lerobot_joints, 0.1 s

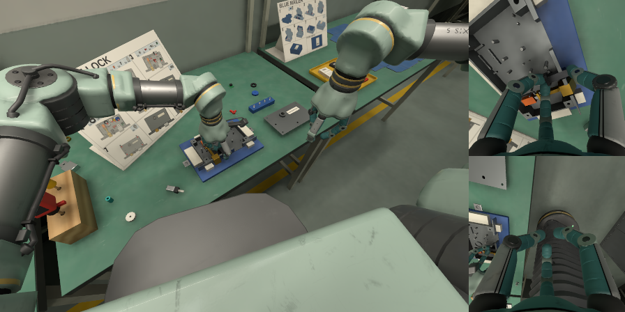R joints 126 70 -118 131 -111 105 24, 347 -335 169, 0 0 -100, -100 0 0, 20, tips 0 -12 147, 18 11 147, -18 10 146. L joints 93 2 -107 87 -112 82 -97, 477 -82 36, 5 -7 -100, -94 -35 -2, 25, tips 0 43 148, 9 -6 148, -5 -6 147. Torso joints 317. Base. Camera 94 -24 541, 54 -17 -82, -29 -96 0
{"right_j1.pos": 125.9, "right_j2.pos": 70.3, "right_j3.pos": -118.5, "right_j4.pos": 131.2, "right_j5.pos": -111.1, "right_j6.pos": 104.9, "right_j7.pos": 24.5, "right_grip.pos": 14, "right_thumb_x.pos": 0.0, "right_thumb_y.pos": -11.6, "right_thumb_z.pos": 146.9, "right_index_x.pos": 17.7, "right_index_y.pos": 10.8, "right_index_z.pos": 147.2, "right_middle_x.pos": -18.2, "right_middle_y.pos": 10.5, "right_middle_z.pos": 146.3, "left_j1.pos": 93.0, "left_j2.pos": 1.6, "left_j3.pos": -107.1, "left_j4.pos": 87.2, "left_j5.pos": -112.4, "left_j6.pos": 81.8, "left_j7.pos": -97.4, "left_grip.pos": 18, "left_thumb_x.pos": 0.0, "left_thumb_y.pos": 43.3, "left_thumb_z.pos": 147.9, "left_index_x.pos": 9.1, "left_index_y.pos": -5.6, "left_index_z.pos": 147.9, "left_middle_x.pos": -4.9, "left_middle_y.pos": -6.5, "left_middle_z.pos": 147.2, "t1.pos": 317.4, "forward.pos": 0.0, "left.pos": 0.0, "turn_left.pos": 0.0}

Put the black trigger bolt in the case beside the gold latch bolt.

{"right_j1.pos": 125.9, "right_j2.pos": 70.3, "right_j3.pos": -118.5, "right_j4.pos": 131.1, "right_j5.pos": -111.1, "right_j6.pos": 104.9, "right_j7.pos": 24.5, "right_grip.pos": 14, "right_thumb_x.pos": 0.0, "right_thumb_y.pos": -10.9, "right_thumb_z.pos": 147.6, "right_index_x.pos": 18.4, "right_index_y.pos": 10.4, "right_index_z.pos": 147.2, "right_middle_x.pos": -18.3, "right_middle_y.pos": 10.6, "right_middle_z.pos": 146.3, "left_j1.pos": 92.8, "left_j2.pos": 1.6, "left_j3.pos": -107.2, "left_j4.pos": 87.1, "left_j5.pos": -112.5, "left_j6.pos": 81.7, "left_j7.pos": -97.4, "left_grip.pos": 8, "left_thumb_x.pos": 0.0, "left_thumb_y.pos": 37.6, "left_thumb_z.pos": 145.7, "left_index_x.pos": 7.1, "left_index_y.pos": -1.7, "left_index_z.pos": 146.6, "left_middle_x.pos": -5.5, "left_middle_y.pos": -1.2, "left_middle_z.pos": 145.3, "t1.pos": 317.4, "forward.pos": 0.1, "left.pos": 0.0, "turn_left.pos": 0.0}
